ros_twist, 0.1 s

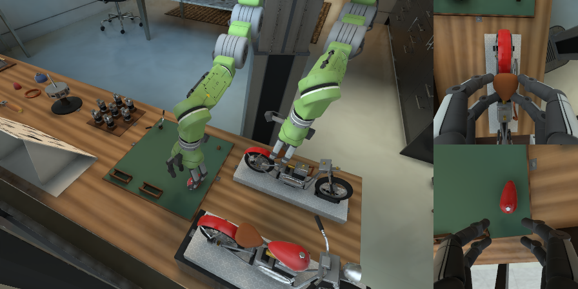R 600 -421 92, 8 -14 -99, 58 81 -7, 52, tips 18 -34 147, 18 34 146, -18 34 146, -18 -34 147. L 545 -118 160, -10 -9 -99, -89 44 5, 38, tips 19 27 146, 18 -27 146, -18 -18 145, -18 18 145. Base. Camera 989 -327 689, -66 1 -75, -1 100 2

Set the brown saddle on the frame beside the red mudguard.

right_twist: {linear: {x: -0.048, y: 0.047, z: -0.082}, angular: {x: 0.21, y: 0.16, z: -0.24}}
right_gripper: {position: 0.053}
right_thumb: {thumb_x: 0.000, thumb_y: 0.000, thumb_z: 0.000}
right_index: {index_x: 0.000, index_y: 0.000, index_z: 0.000}
right_middle: {middle_x: 0.000, middle_y: 0.000, middle_z: 0.000}
right_ring: {ring_x: 0.000, ring_y: 0.000, ring_z: 0.000}
left_twist: {linear: {x: 0.000, y: 0.000, z: 0.000}, angular: {x: 0.00, y: 0.00, z: 0.00}}
left_gripper: {position: 0.023}
left_thumb: {thumb_x: 0.000, thumb_y: 0.000, thumb_z: 0.000}
left_index: {index_x: 0.000, index_y: 0.000, index_z: 0.000}
left_middle: {middle_x: 0.000, middle_y: 0.000, middle_z: 0.000}
left_ring: {ring_x: 0.000, ring_y: 0.000, ring_z: 0.000}
cmd_vel: {linear: {x: 0.000, y: 0.000}, angular: {z: 0.00}}
